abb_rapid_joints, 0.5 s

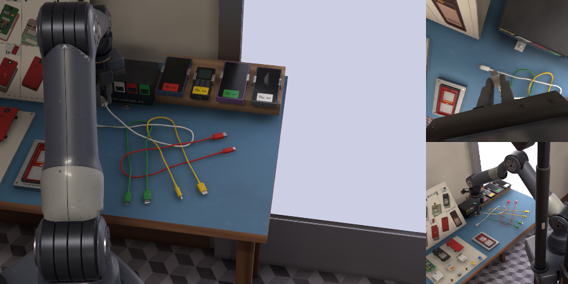R joints -47 49 68 0 64 -28, 429 397 83, 0 0 -100, 96 -27 0, 15. Torso joints 517. Base. Camera -308 -680 1193, 52 50 -70, 70 -71 1
MoveAbsJ [-46.9,48.8,67.7,0.2,63.7,-27.5], vmax, fine, tool0;
g_MoveTo 14.9;
Set_torso [516.9];
Set_base [0.0,0.0,0.0];

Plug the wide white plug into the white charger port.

MoveAbsJ [-44.8,55.9,58.2,0.1,65.6,8.9], vmax, fine, tool0;
g_MoveTo 0.4;
